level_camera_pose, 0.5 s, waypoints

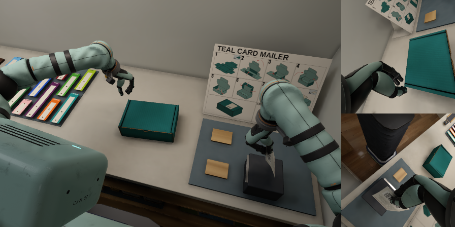R 259 563 302, 59 79 -16, -76 62 20, 0, tips 13 33 105, 18 41 105, 3 41 105. L -195 628 603, -20 97 -17, -75 -26 -61, 13, tips 12 -26 105, 18 -52 106, 4 -52 105. Base. Camera 1617, -2 79 62, 100 2 0
R565641325559579484424562520000t500500500i500500500m500500500 L451657401480597483425474439013t500500500i500500500m500500500 B500500500

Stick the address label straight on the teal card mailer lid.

R561641327561578488423562514000t501514495i499492497m500496498
